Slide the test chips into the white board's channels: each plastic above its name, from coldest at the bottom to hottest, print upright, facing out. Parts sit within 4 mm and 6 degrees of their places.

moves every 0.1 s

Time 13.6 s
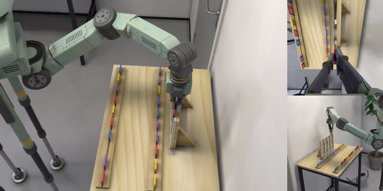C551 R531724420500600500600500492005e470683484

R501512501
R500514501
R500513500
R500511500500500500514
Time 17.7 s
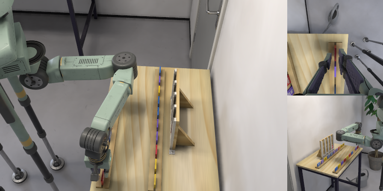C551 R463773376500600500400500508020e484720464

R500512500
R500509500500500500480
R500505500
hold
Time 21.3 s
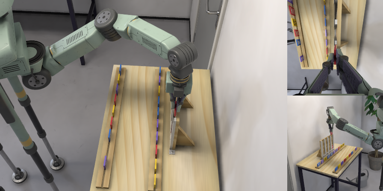C551 R531724420500600500600500492005e471684484

R501512501
R501514500
R500513500
R500510500499500500514
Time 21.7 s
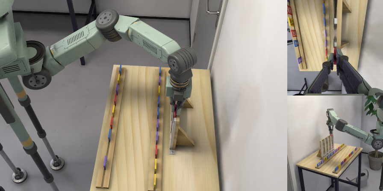C551 R531729420500600500600500492005e472686486

R500506500
R500502500500500500500
hold
hold
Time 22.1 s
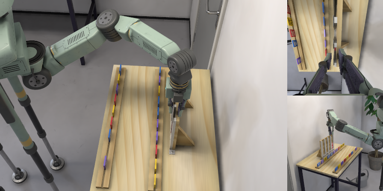C551 R531731420500600500600500492020e472687486

hold
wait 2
R500493500
R499486500
R493485499
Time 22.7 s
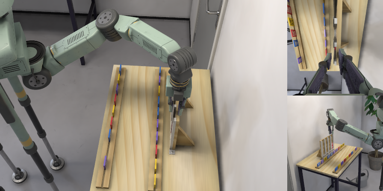C551 R531728420500600500600500492020e472686486

R485489498
R473496496e493496513
R463502493
R464510492e495501515
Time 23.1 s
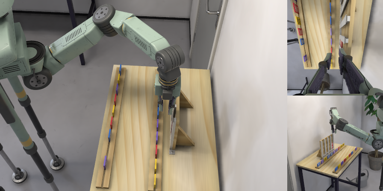C551 R520726418500600500600500492020e468683490

R472516489e504513510
R484528484e511520501
R494538480e513520493
R501543479
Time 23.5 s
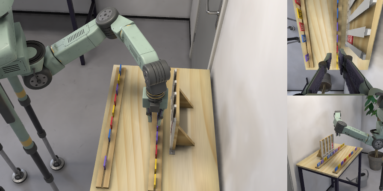C551 R512737412500600500600500492020e472690492

R505547481
R506547486
R504548490
R502543495
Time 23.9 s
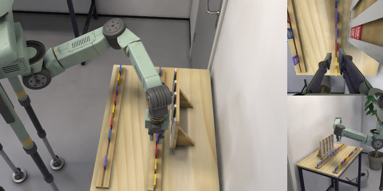C551 R514758405500600500600500492020e477699487

R501535498
R501525499
R500516499e500502500
R500508500
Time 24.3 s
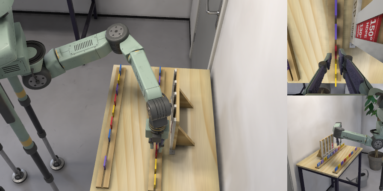C551 R514771404500600500600500492020e478704487

hold
hold
R501502501
R502505502
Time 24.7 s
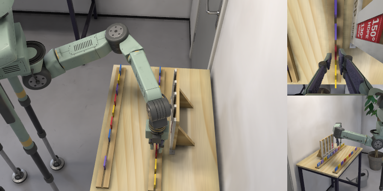C551 R514772405500600500600500492020e478704487

R502510502
R501512501
R500511500
R500509499
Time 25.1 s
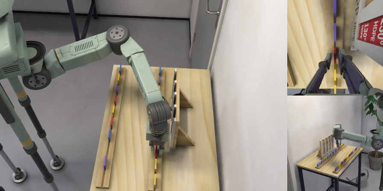C551 R515776405500600500600500492020e478706487

R500505500
R500502500
hold
R500500500500499500480
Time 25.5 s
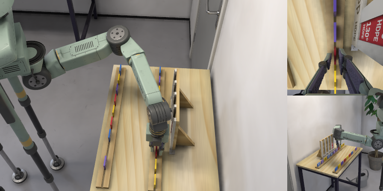C551 R515777405500600500600500492020e479706487

hold
R500500500500500500500
hold
hold
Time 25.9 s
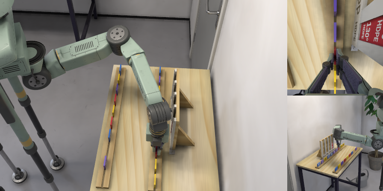C551 R515777405500600500600500493006e479706487

hold
R500498500
R500490500
R499480500
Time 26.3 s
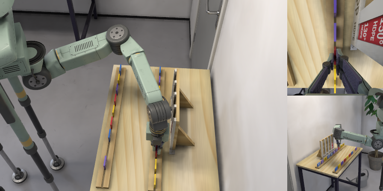C551 R515774405500600500600500493005e478705487

R496467500
R494454501
R495448504
R498447508
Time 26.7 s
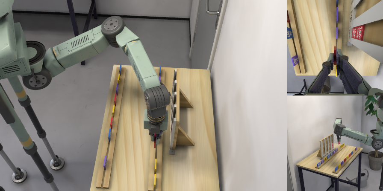C551 R513754406500600500600500493005e475696488

R502449512
R506449515
R510451518e492484502
R515454518
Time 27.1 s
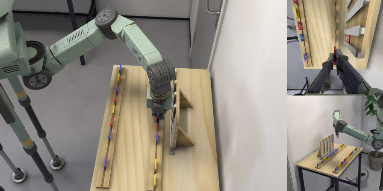C551 R516732413500600500600500493005e471687490

R522459517
R526468515
R528482511
R527495508501501499500
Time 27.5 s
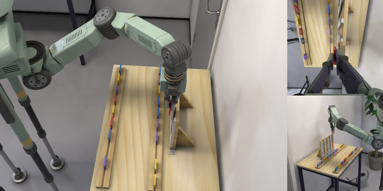C551 R527720419499600500600501493005e470684485

R518506504
R508511502
R502508500
R501504500
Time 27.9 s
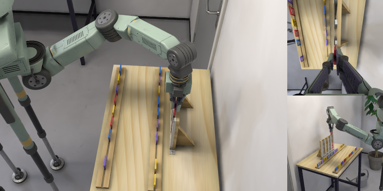C551 R531723420500600500600500492005e472685484

R500501500
hold
R500500500
R501502501
R502505502
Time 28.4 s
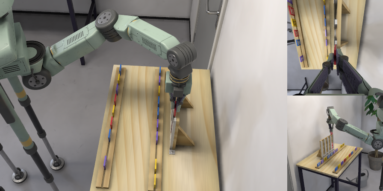C551 R531723420500600500600500492005e472686484

R502511502
R501516501
R500516500
R500512500499500500514
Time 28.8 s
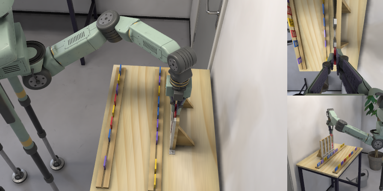C551 R531729420500600500600500492005e472688486

R500507500
hold
hold
hold
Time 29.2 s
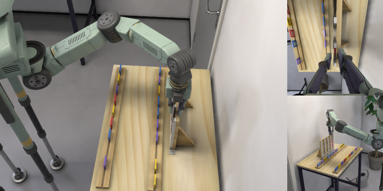C551 R531731420500600500600500492020e473689487

hold
R498495502
R495490505
R485492516
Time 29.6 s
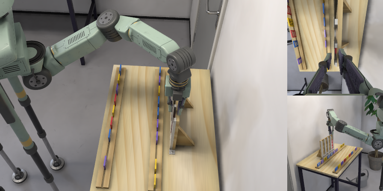C551 R530729421500600500600500492020e472688488

R474499527
R467505533e481500544
R462510535
R461517534
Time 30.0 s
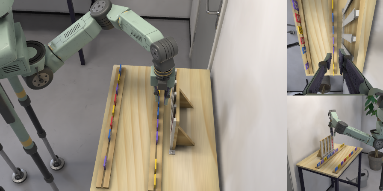C551 R517731435501600500600499492020e463687506

R461522532
R462525531
R462527529
R461528529e472514534
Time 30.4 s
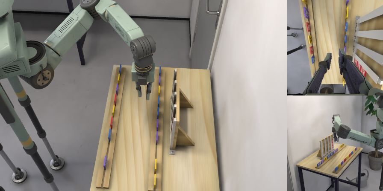C551 R500741448501600500600499492020e450690524

R462527529e470515533
R463527529e467515531
R461528529e464517530
R463527528
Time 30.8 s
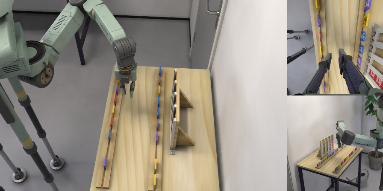C551 R483753461501600500600499492020e435697538

R464528528
R470530523
R478530516
R488525509501500501500
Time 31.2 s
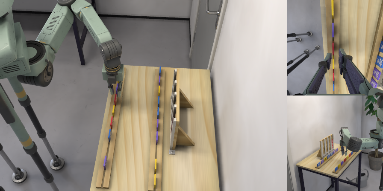C551 R470766471501600499600499492020e420704547

R496517503
R500509501
hold
R500499500
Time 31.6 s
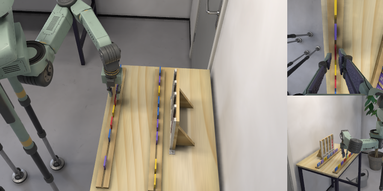C551 R469771472500600500600500492020e420706548

hold
R500501500
R501509501
R501516501e502511502
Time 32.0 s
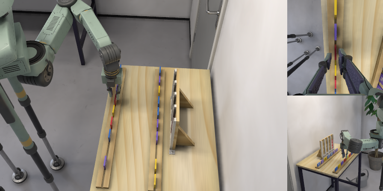C551 R469772472500600500600500492020e420706548

R501515500
R501510500500500500480
R500505500
hold
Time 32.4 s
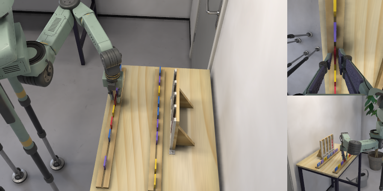C551 R469777472500600500600500492016e421709548

hold
hold
hold
R500498500
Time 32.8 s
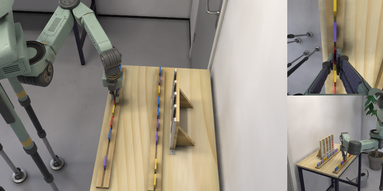C551 R469777472500600500600500492005e421709548

R500490500
R500480500500501500500
R500469500500508500500
R503460498500518500500
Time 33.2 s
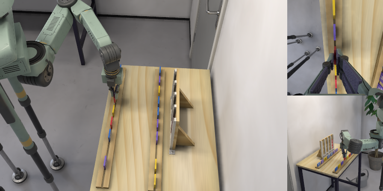C551 R469769472500600500599500487005e420706548

R514459489500532500500e519493492
R525462480500544500500e538500486
R532466474500549501500
R536470471500550500500
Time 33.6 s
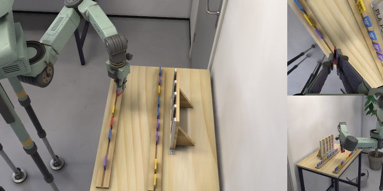C551 R478752465500600500575500434005e433704542

R538472469500550500500e543486470
R539472469500550499500e539484467
R537473471500549499500
R537473470500549499500e532487465
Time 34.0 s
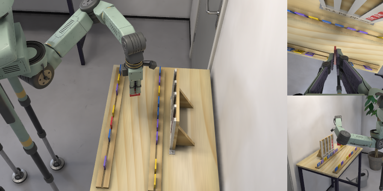C551 R495739452499600500509500400005e452700528

R538473469500550499500e530485462
R538473470500550499500e530493461
R538475470499550499500
R537477469499548499500e524491456
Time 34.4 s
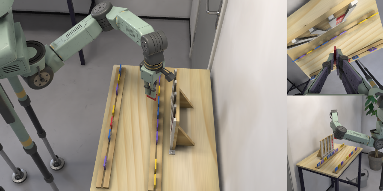C551 R512727438499600500437499423005e465696510

R537479467500548499500e519486453
R536482466500550498500
R531491469500545498500
R524499476500538499500
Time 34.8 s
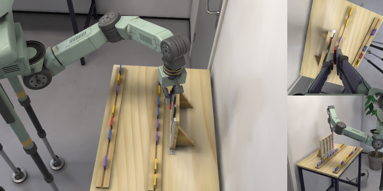C551 R527720424499600500401499483005e474692489

R515507485500525499500
R507511494500512499500
R502508499500504499500
hold
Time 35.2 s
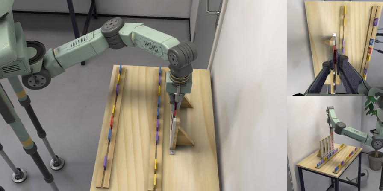C551 R531723420500600500400500508005e476694484

hold
R500500500
R500501500
R501503501
R502506501
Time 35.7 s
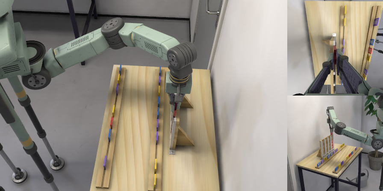C551 R531724420500600500400500508005e476695484

R502511501
R501516500
R500516500
R500512500500500500514
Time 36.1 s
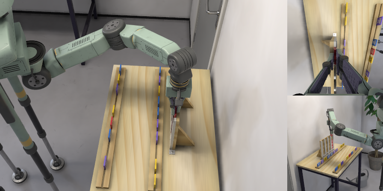C551 R531729420500600500400500508005e477698486

R500506500
hold
hold
hold
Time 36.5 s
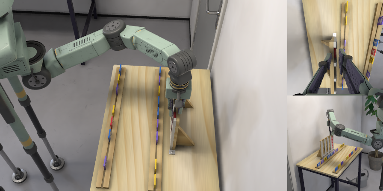C551 R531731420500600500400500508020e477698486

hold
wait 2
R498496501
R493492503
R480493508
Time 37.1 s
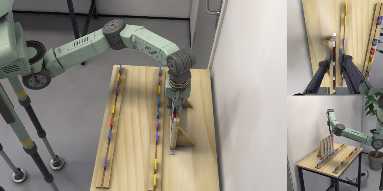C551 R531730420500600500400500508020e476698487

R466499512e485489531
R457509515e481490539
R453517515
R453524514
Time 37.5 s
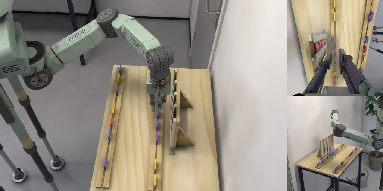C551 R513732426501600500400501508020e469695502

R454528514
R455529513
R455530512
R456531512
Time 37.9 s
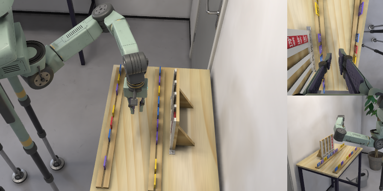C551 R493745432501600500400501508020e463700516

R455531513
R456531513
R458532512
R466532510
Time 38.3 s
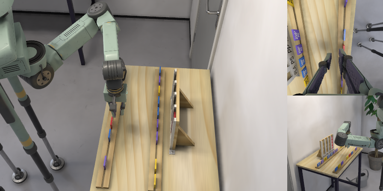C551 R474759438501600500400501508020e456706526

R475532507
R485526504
R494517502
R499509500
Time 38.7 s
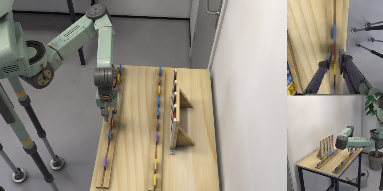C551 R466770440500600500400500508020e454711529

hold
hold
hold
R501509501
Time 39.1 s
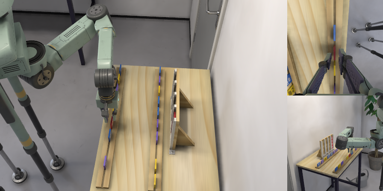C551 R467771440500600500400500508020e454711529

R502517501
R501515501
R500509500500500500480
R500505500
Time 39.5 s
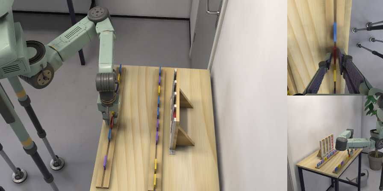C551 R467777440500600500400500508018e454714529

hold
hold
hold
hold
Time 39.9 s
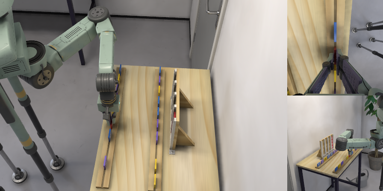C551 R467777440500600500400500508006e454714529

R500499500
R500492500
R500482500500499500500
R500471500500491500500
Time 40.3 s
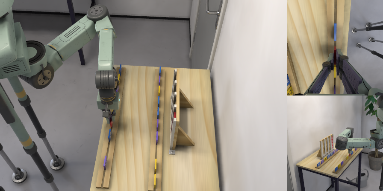C551 R467772440500600500400500505005e454712529

R502463499500481500500
R511461496500468500500
R522462493500457500500
R530465491500453501500
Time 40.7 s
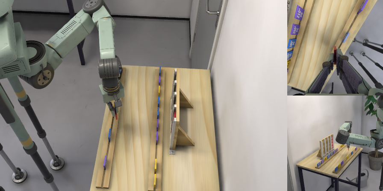C551 R473755438500600500411500454005e453699527

R536468489500451500500e508479482
R539471488500450499500e513489480
R540472488500450499500e515493479
R539473488500450499500e514490477
